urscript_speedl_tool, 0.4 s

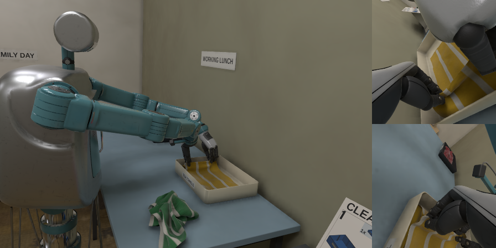R 37 494 1250, 18 98 3, -17 0 99, 0, tips 15 36 124, 21 49 125, 5 50 126. L 151 493 1299, 23 96 16, -57 1 82, 0, tips 18 -34 125, 22 -48 125, 7 -47 125. Base. Camera 551, 1 24 97, 100 -5 0

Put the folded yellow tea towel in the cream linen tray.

speedl(in_tool([0.003, 0.003, 0.007, 0.00, 0.00, 0.00]), a=5) # right
rq_move(255) # right
set_thumb([0.000, 0.000, 0.000]) # right
set_index([0.000, 0.000, 0.000]) # right
set_middle([0.000, 0.000, 0.000]) # right
speedl(in_tool([0.004, 0.003, 0.009, -0.02, 0.02, -0.01]), a=5) # left
rq_move(255) # left
set_thumb([0.000, 0.000, 0.000]) # left
set_index([0.000, 0.000, 0.000]) # left
set_middle([0.000, 0.000, 0.000]) # left
set_base([0.000, 0.000, 0.000])
